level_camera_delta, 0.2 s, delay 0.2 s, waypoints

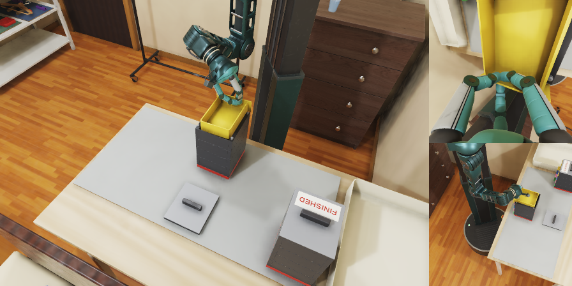R 88 654 758, 48 84 -27, -43 49 76, 0, tips 0 -6 151, 5 3 151, -10 6 152. Base. Camera 900, 1 76 66, 100 -1 0

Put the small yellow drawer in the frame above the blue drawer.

R503525499503500506522t500520487i474485477m528484478 B500500500
